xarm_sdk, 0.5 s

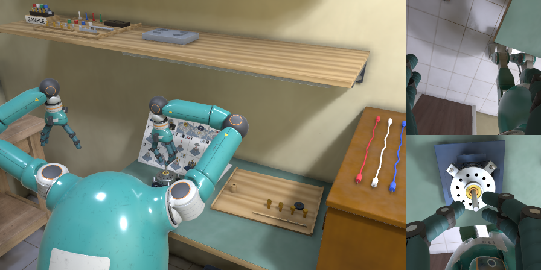R 388 -64 1032, -1 -5 -100, -28 -96 5, 20, tips 0 -19 145, 12 18 147, -12 18 147. L 319 342 1095, 0 0 -100, 0 -100 0, 126, tips 0 75 145, 12 -74 147, -12 -74 147. Camera -834 -500 1815, 86 20 -46, 22 -98 0
right.set_servo_cartesian([387.7, -63.5, 1031.8, 177.2, -0.4, -16.3])
right.set_gripper_position(134)
right.move_thumb(0.0, -19.1, 145.5)
right.move_index(11.5, 18.0, 147.0)
right.move_middle(-11.5, 17.8, 146.8)
left.set_servo_cartesian([319.4, 341.5, 1094.5, -180.0, 0.0, 0.0])
left.set_gripper_position(850)
left.move_thumb(0.0, 75.1, 145.4)
left.move_index(11.5, -74.0, 146.6)
left.move_middle(-11.5, -74.0, 146.5)

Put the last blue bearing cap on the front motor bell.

right.set_servo_cartesian([387.3, -63.7, 1036.5, 177.1, -0.3, -16.3])
right.set_gripper_position(293)
right.move_thumb(0.0, -36.1, 150.0)
right.move_index(11.5, 35.0, 150.5)
right.move_middle(-11.5, 34.9, 150.3)
left.set_servo_cartesian([319.8, 341.5, 1094.7, -180.0, 0.0, 0.0])
